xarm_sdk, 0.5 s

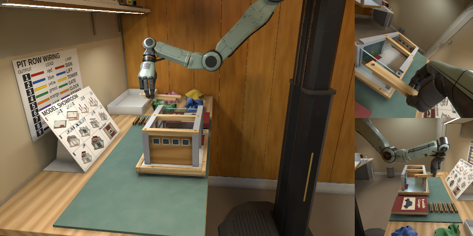R 656 -28 228, 0 1 -100, 9 100 1, 18, tips 20 36 149, 31 73 150, 9 73 150, -13 52 68. Base. Camera 431 1238 581, 7 -93 -36, -100 -6 -3
arm.set_servo_cartesian([655.6, -27.9, 228.0, 179.2, -0.2, 175.1])
arm.set_gripper_position(133)
arm.move_thumb(19.9, 35.8, 148.6)
arm.move_index(31.1, 73.0, 149.9)
arm.move_middle(8.9, 72.7, 150.2)
arm.move_ring(-13.5, 52.1, 67.8)
base.move(0.0, 0.0, 0.0)

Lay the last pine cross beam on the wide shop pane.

arm.set_servo_cartesian([655.3, -27.8, 228.1, 179.2, -0.3, 175.1])
arm.set_gripper_position(25)
arm.move_thumb(22.6, 61.3, 139.9)
arm.move_index(29.1, 60.6, 145.9)
arm.move_middle(7.2, 60.5, 145.0)
arm.move_ring(-13.5, 52.2, 67.8)
base.move(-61.8, 0.0, -0.1)
